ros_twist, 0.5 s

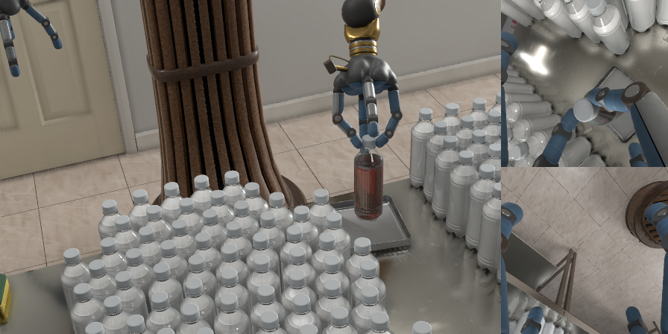R 457 -583 328, 0 0 -100, 0 100 0, 195, tips 0 -110 179, 109 0 179, 0 109 179, -109 0 179. L 1042 103 230, 63 -21 -75, -31 -95 0, 23, tips 0 21 178, 115 0 177, 0 -21 178, -116 0 177. Camera 2394 -497 1144, -81 20 -55, 29 95 -8

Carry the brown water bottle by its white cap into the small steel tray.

right_twist: {linear: {x: 0.000, y: 0.000, z: 0.000}, angular: {x: 0.00, y: 0.00, z: 0.00}}
right_gripper: {position: 0.195}
right_thumb: {thumb_x: 0.000, thumb_y: 0.000, thumb_z: 0.000}
right_index: {index_x: 0.000, index_y: 0.000, index_z: 0.000}
right_middle: {middle_x: 0.000, middle_y: 0.000, middle_z: 0.000}
right_ring: {ring_x: 0.000, ring_y: 0.000, ring_z: 0.000}
left_twist: {linear: {x: 0.000, y: 0.000, z: -0.052}, angular: {x: 0.00, y: 0.00, z: 0.00}}
left_gripper: {position: 0.008}
left_thumb: {thumb_x: 0.000, thumb_y: 0.000, thumb_z: 0.000}
left_index: {index_x: 0.000, index_y: 0.000, index_z: 0.000}
left_middle: {middle_x: 0.000, middle_y: 0.000, middle_z: 0.000}
left_ring: {ring_x: 0.000, ring_y: 0.000, ring_z: 0.000}
